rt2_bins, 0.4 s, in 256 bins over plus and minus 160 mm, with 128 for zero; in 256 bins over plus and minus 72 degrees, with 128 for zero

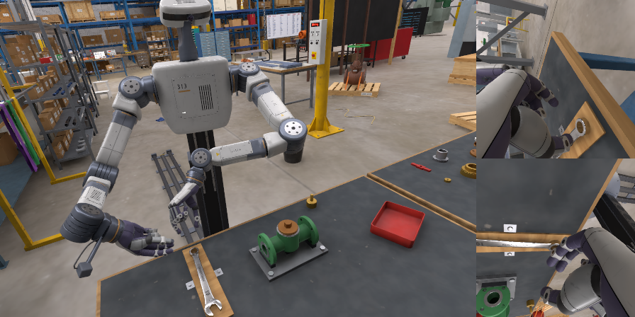R 563 -168 977, 9 97 -24, -45 -18 -87, 28, tips 15 25 124, 24 68 125, 6 69 125, -10 40 66, -21 39 60. L 462 -116 940, 57 9 -82, -15 99 0, 27, tips 15 -17 124, 15 -76 126, 6 -43 74, -10 -40 66, -21 -39 60. Base. Camera 1121 -59 1492, -87 17 -45, 24 97 -9

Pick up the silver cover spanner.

0 128 128 128 128 128 128 180 128 128 128 128 128 128 128 128 128 128 128 128 128 128 128 147 131 102 128 128 128 182 128 128 128 128 128 128 128 128 128 128 128 128 128 128 128 128 128 128
